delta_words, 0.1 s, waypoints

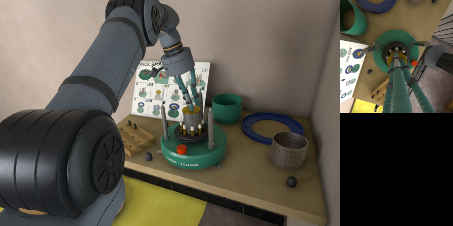R 48 326 672, 24 97 4, 63 -13 -76, 20. Base. Camera 523, -5 46 88, 99 11 0

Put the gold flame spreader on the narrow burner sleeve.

R right 0 tipaway 0 open 7 B500500500
